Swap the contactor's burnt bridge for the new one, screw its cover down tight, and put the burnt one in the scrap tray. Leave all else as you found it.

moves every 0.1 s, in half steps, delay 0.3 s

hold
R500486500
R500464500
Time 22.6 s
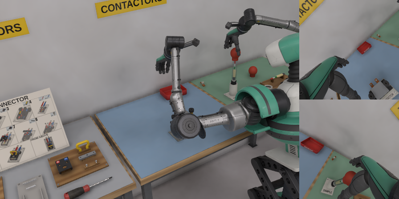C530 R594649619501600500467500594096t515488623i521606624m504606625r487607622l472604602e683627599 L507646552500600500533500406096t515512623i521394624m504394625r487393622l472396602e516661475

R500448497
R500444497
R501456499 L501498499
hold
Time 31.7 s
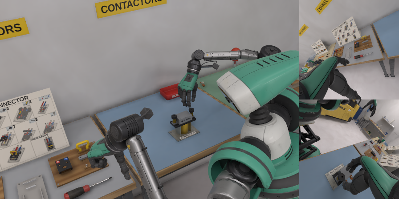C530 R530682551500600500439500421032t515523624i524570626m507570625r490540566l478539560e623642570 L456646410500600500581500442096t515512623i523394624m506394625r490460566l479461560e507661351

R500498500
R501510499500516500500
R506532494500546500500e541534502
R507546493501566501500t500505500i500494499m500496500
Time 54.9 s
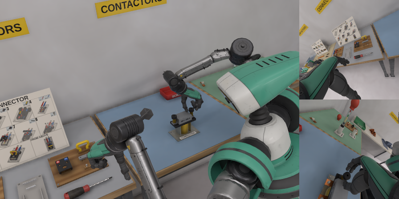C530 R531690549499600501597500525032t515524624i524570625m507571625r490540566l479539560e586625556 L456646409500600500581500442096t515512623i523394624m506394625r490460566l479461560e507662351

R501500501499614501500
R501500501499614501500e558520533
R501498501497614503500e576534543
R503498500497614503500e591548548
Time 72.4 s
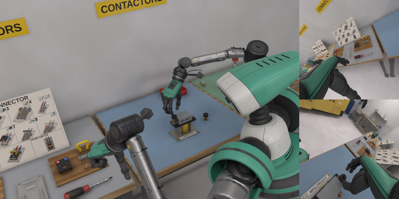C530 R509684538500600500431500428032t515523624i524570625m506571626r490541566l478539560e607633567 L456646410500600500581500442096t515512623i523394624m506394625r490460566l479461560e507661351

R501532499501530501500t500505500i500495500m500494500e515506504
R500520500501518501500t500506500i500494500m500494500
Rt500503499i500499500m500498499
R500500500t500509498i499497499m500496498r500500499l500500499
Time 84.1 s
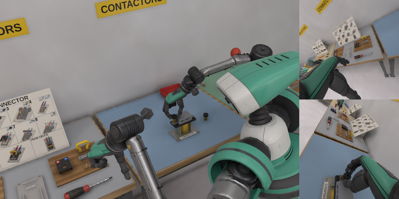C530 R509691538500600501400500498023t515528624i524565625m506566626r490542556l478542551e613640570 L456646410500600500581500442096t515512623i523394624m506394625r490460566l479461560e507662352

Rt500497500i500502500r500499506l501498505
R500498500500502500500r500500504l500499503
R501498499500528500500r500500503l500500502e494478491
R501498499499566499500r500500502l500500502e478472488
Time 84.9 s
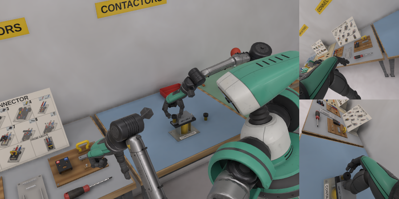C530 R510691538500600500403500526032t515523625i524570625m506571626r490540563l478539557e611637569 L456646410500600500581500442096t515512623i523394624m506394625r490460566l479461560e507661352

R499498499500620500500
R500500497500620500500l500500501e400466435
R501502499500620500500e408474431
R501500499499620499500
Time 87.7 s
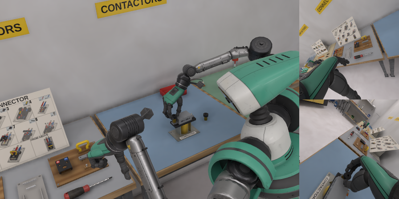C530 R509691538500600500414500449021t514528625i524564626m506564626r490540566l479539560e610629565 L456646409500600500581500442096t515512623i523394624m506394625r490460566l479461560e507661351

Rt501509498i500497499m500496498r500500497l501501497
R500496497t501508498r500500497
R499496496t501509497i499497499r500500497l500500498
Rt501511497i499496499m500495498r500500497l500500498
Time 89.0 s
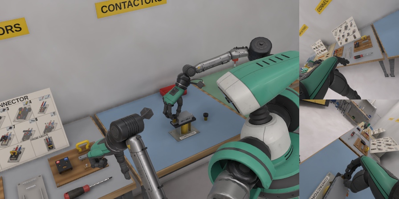C530 R509691538500600501419501441019t514529624i523563625m506564625r490541557l478541551e609631566 L456646410500600500581500442096t515512623i523394624m506394625r490460566l479461560e507661352

R500498494500380497500
R500498494500380497500e393510456
R500498494501380499500
R501498496501380499500
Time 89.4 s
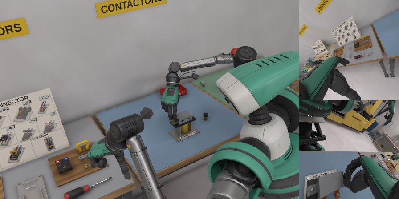C530 R509691538499600501482501402019t515529624i523563625m506563625r490543556l478541551e593640567 L456646410500600500581500442096t515512623i523394624m506394625r490460566l479461560e507662352

R501498496501380499500e426496444
R500498494501382499500e443458430
R500498494501382499500e457428419
R501498496503382497500e475432429
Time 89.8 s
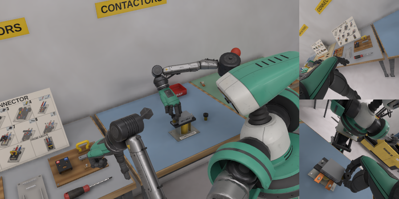C530 R509691538499600501559501419019t515529624i523563625m506563625r490543556l478541551e573643558 L456646410500600500581500442096t515512623i523394624m506394625r490460566l479461560e507662352

R501498496503380497500
R503498497503380497500t498514496m500496499e510466482
R501498499501380499500
R501498499501382499500
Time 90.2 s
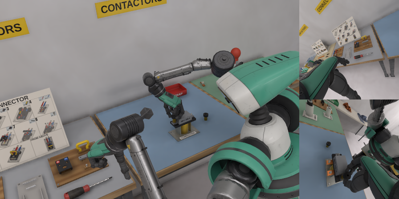C530 R509691538499600500597501477019t516529624i523564625m506562625r490543556l478541551e565632544 L456646410500600500581500442096t515512623i523394624m506394625r490460566l479461560e507661352

R501498499501382499500e545466515
R500498500501382499500i499492498m500495498
R500498500503382500500
R500498500503382500500
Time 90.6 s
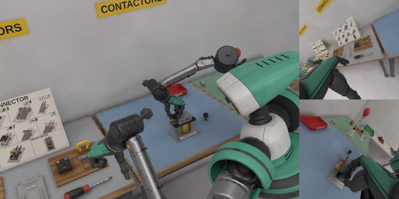C530 R509691538499600500578500562018t515531624i524565626m506563625r490543556l478541551e568626543 L456646410500600500581500442096t515512623i523394624m506394625r490460566l479461560e507662352

R499496499503382500500e584494549
R499496499501384499500
R499496499500384500500
R500496500500384500500e597542559
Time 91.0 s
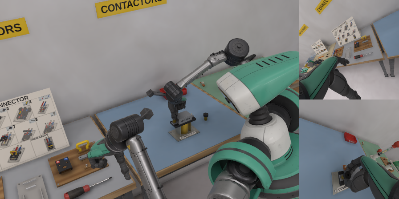C530 R509691538500600501508499600018t513531624i524565626m506564625r490543556l478541551e581622550 L456646410500600500581500442096t515512623i523394624m506394625r490460566l479461560e507662352

R500496500500384500500t504512497
R499496499501386499500
R499496499500388500500t503510497i499494498e565556535
R499496499501412501500t501505499i500498499m500498499
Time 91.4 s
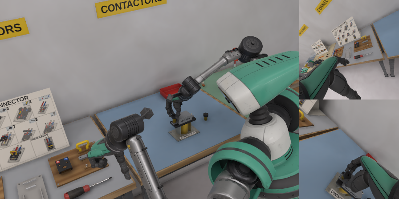C530 R510691538500600500434500575018t512531624i524564626m506564626r490543556l478541551e599626561 L456646410500600500581500442096t515512623i523394624m506394625r490460566l479461560e507662352

R499496499500440503500t499500500i500501500m500501500
R499496496501470501500t499500499i500502500m500502500
R499498499500488500500t499500499i500502500m500502500
Rt500499499i500503500m500503500
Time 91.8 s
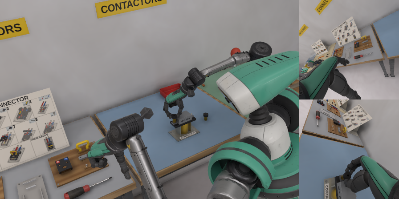C530 R509691538500600500401500512019t513530624i524564625m506563625r490543556l478541551e612637569 L456646410500600500581500442096t515512623i523394624m506394625r490460566l479461560e507662352

Rt501497500i500505500m500505500
Rt502496500r500499502l501498503
Rt502497501r500498506l501498505
Rr500499504l500499504
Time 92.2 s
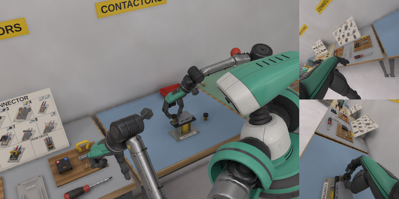C530 R509691538499600501400499498025t512527624i524567625m506566625r490543556l478541551e613639569 L456646409500600500581500442096t515512623i523394624m506394625r490460566l479461560e507662351

R503502500t501500500r500497504l500500502
R504504501t501500500r500498504l500500502
hold
Rl500500502
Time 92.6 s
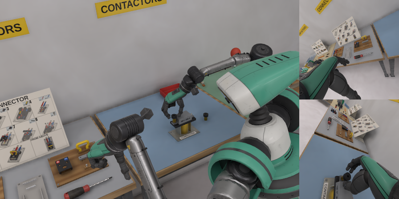C530 R509691538499600501400499498033t514523624i524571625m506570625r490541561l479540555e613639569 L456646410500600500581500442096t515512623i523394624m506394625r490460566l479461560e507662351

Rr500501502l500500502
hold
R500498500500514500500
R500498500500552500500l501500501
R500498497500586500500e463470485
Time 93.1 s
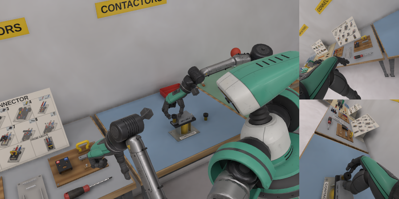C530 R509691538499600501400500498033t515523624i524571625m506570625r490539564l478539558e613639570 L456646410500600500581500442096t515512623i523394624m506394625r490460566l479461560e507662352

R500496497499608501500
R499496499499616501500
R499496499500620500500e407442451
R499496499500620500500
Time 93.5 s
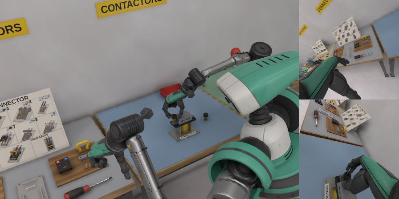C530 R510691538500600500402500520033t515523624i524571625m506570625r490540566l479539559e610636568 L456646410500600500581500442096t515512623i523394624m506394625r490460566l479461560e507662352

R499498499500620500500
R501502499500620500500e405472434
R501502499500620500500
R501498499500620500500
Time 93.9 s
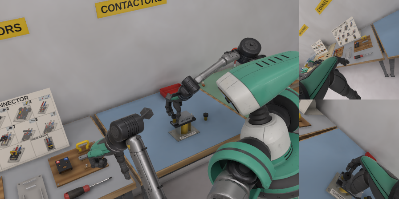C530 R509690538499600500454500589033t515523624i524571625m506570625r490540566l479539559e593626560 L456646410500600500581500442096t515512623i523394624m506394625r490460566l479461560e507661352

R501500499499620499500e429510450
R500500500499618499500
R500498500499618499500
R500500500497618500500e462530487
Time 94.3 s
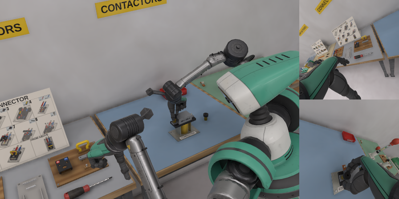C530 R509691538499600500534500594033t515523624i524571625m506570625r490540566l479539559e576624549 L456646409500600500581500442096t515512623i523394624m506394625r490460566l479461560e507661351

R501500501499618501500
R501500501499618501500
R501500501500618500500e503518517
R501500501500620500500
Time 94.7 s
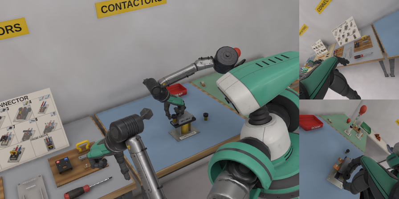C530 R509691538500600500592500539033t515523624i524571625m506570625r490540566l479539559e566628543 L456646410500600500581500442096t515512623i523394624m506394625r490460566l479461560e507662352

R500498500499620501500
R501498501497618503500
R501498501499618501500
R501498501499620501500e591502565
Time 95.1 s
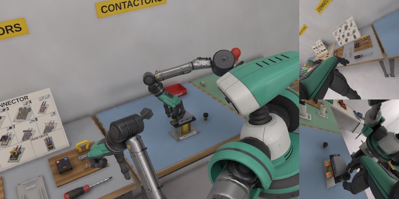C530 R509691538500600501595500469033t515523624i524571625m506570625r490540566l479539559e566632545 L456646410500600500581500442096t515512623i523394624m506394625r490460566l479461560e507662351

R503498500499620501500
R503498500499620504500e614508559
R503498500499618504500e615510550
R503500500499618504500t500503500i500497500m500497500e610518541
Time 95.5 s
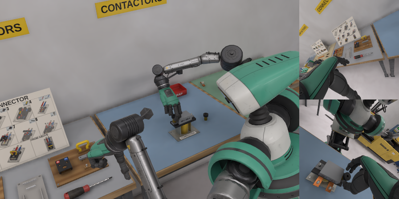C530 R509691538501600501532501405033t515523624i524571625m506570625r490540566l479539559e578631556 L456646410500600500581500442096t515512623i523394624m506394625r490460566l479461560e507662351

R500500500500616503500t500505500i500495500m500495500e600504523
R500502497501610504500t500505500i500495500m500495500
R499498496500574506500t500505500i500495500m500495500e551476492
R501496496t500504500i500495500m500495500
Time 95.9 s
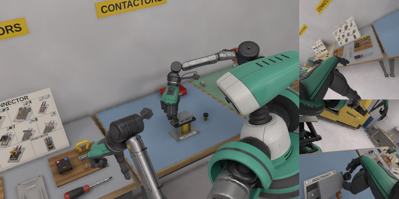C530 R509691538501600500452501412031t515524624i524570625m506570625r490540566l479539559e600633565 L456646410500600500581500442096t515512623i523394624m506394625r490460566l479461560e507661351

R501500499501506501500t501501500i500499500m500499500
Rt502507498i500498499m500497498r500500499l500500499
R501500499500500500500t502513496i499496498m500495497r500500497l500500497
R501498499t502510497
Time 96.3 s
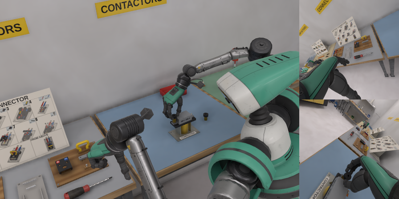C530 R509691538500600500414500448021t514528625i524564626m506564626r490540566l479539559e610630565 L456646409500600500581500442096t515512623i523394624m506394625r490460566l479461560e507662352

Ri499497499r500500497l501500497
R500498500500480500500r500500497
R500498500501438499500r500500497l501501498
R500498500501402499500r500500497l500500498
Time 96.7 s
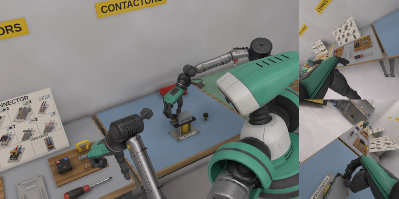C530 R509691538500600500414500449019t514530624i524563625m506564625r490540564l479540557e611630565 L456646410500600500581500442096t515512623i523394624m506394625r490460566l479461560e507662352

R500500497501386499500
R500498497500382500500t500510497i499495499m500495498r500501497l500500498
R501498496500382500500t499512497i499494499m500495498l500501498
R501500496501382499500m500495498e394512463
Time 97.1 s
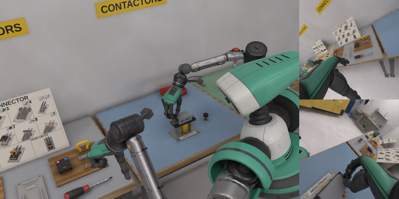C530 R509691538500600501438501422019t516530624i523564625m506564625r490540560l479540554e604636568 L456646410500600500581500442096t515512623i523394624m506394625r490460566l479461560e507662351

R501500496501382499500t499513496r499501499l500501499
R501500496501382499500l500501499
R501500499501382499500r500501499
R500500497504382499500e434476438
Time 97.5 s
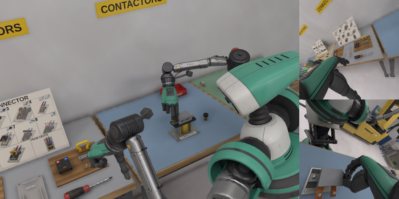C530 R509691538499600500513500401019t516529624i523563625m506563625r491541557l479541552e585642564 L456646410500600500581500442096t515512623i523394624m506394625r490460566l479461560e507662352

R501500496504382499500e452434422
R501498496506384500500r499501499e468420422
R503500497504384499500e488442445
R500500497504382499500e500454463
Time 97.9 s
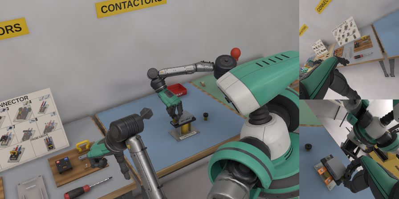C530 R509691538499600499581500441018t516529624i523562625m506562624r490542556l478542551e569642554 L456646410500600500581500442096t515512623i523394624m506394625r490460566l479461560e507661351

R501500499503382500500t496514496m500498499
R501498499503382500500e533458496
R501500499503382500500
R501500499504382501500
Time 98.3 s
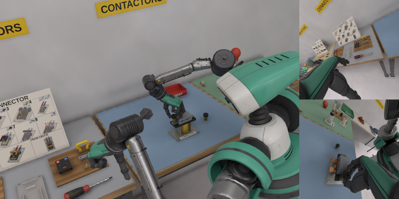C530 R509691538500600499599500517018t517529624i523563625m506562624r490543556l478542551e565630543 L456646410500600500581500442096t515512623i523394624m506394625r490460566l479461560e507662351

R503498500503382503500t497511497i499493498m500495499
R503498500501382501500
R503498500503382500500
R501498499501382501500
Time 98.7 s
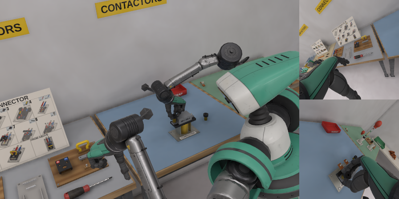C530 R509691538500600500556500583018t516531624i523565626m506564625r490543556l478542551e572623544 L456646410500600500581500442096t515512623i523394624m506394625r490460566l479461560e507662351

R503498500501382501500
R501498501501382501500e601532561
R501498501501382501500
R501498501501382501500
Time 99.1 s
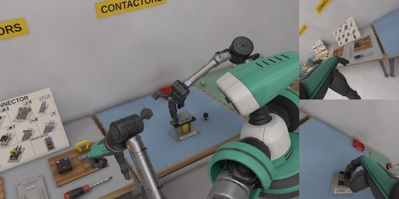C530 R509691538501600500479500598018t514531624i524564625m506564625r490543556l478542551e587622554 L456646410500600500581500442096t515512623i523394624m506394625r490460566l479461560e507662351

R503498500500384503500e579560541
R501498501500396503500t500507498i500496499m500496499
R500498500500424503500t500501500i500499500m500499500
R500498500500454503500t500499500i500501500m500501500
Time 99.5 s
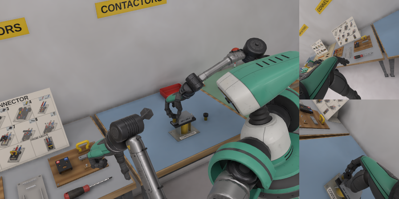C530 R509691538501600501415501553018t514530624i523564625m506564625r490543556l478542551e605631565 L456646409500600500581500442096t515512623i523394624m506394625r490460566l479461560e507662351

Rt499499500i499502500m500502500
R500498500499494501500t500499500i500502500m500503500
Rt500498500i500503500m500503500
Rt500495500i500504500m500505500r500499502l500499502
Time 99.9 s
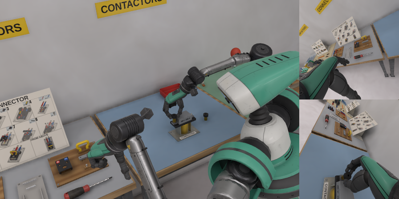C530 R509691538500600501400500501021t514529624i524564626m506564626r490543556l478542551e612639569 L456646410500600500581500442096t515512623i523394624m506394625r490460566l479461560e507662352

Ri500504500r500499504l500499503
Rt501497500m500502500r501497505l501497504
R501500499500502500500r500499506l501499505
R501500499500532500500
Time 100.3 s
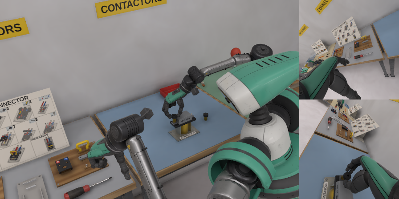C530 R509691538500600501400500498027t514526624i524568626m506568626r490542556l478541551e613639570 L456646410500600500581500442096t515512623i523394624m506394625r490460566l479461560e507662352

R501498499500572500500r500501503l500500503e476458481
R500496497500602500500r500500502
R499494499499612501500r500500502l500500502e433436460
R499498499499616501500
